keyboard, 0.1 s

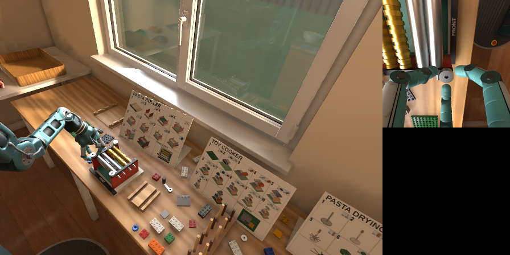R -399 785 679, 0 100 -1, -94 -1 -34, 33, tips 0 -25 152, 22 13 152, -21 12 153. Base. Camera 918, 6 64 76, 99 -10 0

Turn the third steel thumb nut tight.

> q11
